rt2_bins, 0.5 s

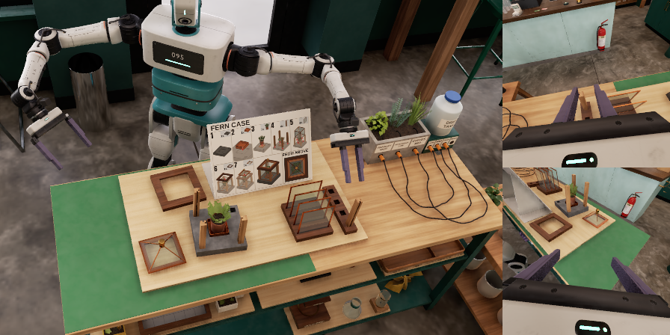R 564 -223 200, 20 76 -62, 97 -26 0, 128. L 341 750 266, 66 41 -63, 53 -85 0, 39. Base. Camera 1596 608 1600, -65 -12 -75, -30 95 11

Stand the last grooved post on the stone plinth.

0 128 128 128 128 128 128 1 133 150 91 127 129 140 177 128 128 128
